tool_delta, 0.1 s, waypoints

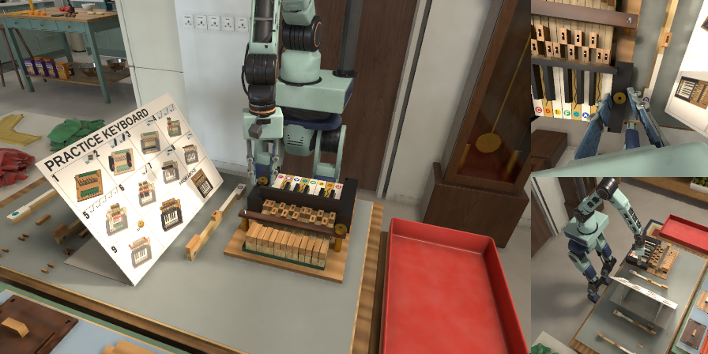R -6 479 761, 0 100 -1, -100 0 -8, 36. Base. Camera 579, 0 54 84, 100 0 0

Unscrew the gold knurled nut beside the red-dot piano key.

R500500480499500500500 B500500500
